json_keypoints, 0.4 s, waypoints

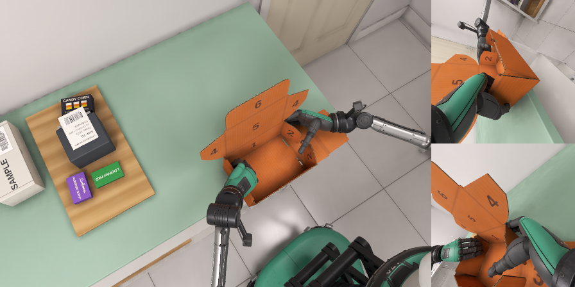R 528 -87 66, -3 99 -12, 99 2 -11, 96, tips 15 -12 123, 21 104 125, 4 105 125, -12 106 122, -28 104 103. L 531 107 37, 49 -6 -87, 6 100 -4, 14, tips 15 -33 124, 21 -63 125, 4 -61 126, -13 -61 121, -27 -61 109. Base. Camera 393 317 962, 26 -24 -94, -63 -78 2
{"right": {"points": [531.4, -206.4, 81.1, 470.0, -88.4, 72.7, 585.2, -86.3, 59.7], "thumb": [15.0, -11.7, 123.1], "index": [20.8, 103.7, 124.9], "middle": [3.9, 105.0, 125.5], "ring": [-12.5, 106.1, 121.6], "little": [-27.9, 103.7, 102.6]}, "left": {"points": [471.5, 114.0, 141.4, 531.9, 123.6, 36.7, 529.7, 89.5, 37.9], "thumb": [14.6, -32.5, 124.3], "index": [21.2, -62.5, 125.3], "middle": [4.0, -60.8, 125.6], "ring": [-12.8, -60.9, 121.4], "little": [-27.4, -61.3, 109.1]}, "base": [0.0, 0.0, 0.000]}

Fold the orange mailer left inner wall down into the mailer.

{"right": {"points": [525.4, -207.4, 102.9, 469.9, -86.2, 101.4, 581.2, -91.1, 69.0], "thumb": [15.1, -11.7, 123.1], "index": [21.0, 104.6, 124.9], "middle": [4.0, 105.2, 125.5], "ring": [-12.7, 105.5, 121.7], "little": [-27.9, 104.3, 102.5]}, "left": {"points": [473.3, 118.7, 142.0, 533.3, 117.6, 37.6, 530.8, 97.8, 38.3], "thumb": [15.9, -51.3, 117.2], "index": [20.5, -52.9, 121.4], "middle": [3.9, -52.5, 122.0], "ring": [-11.9, -56.3, 120.6], "little": [-27.4, -61.1, 109.1]}, "base": [0.0, -0.1, 0.000]}
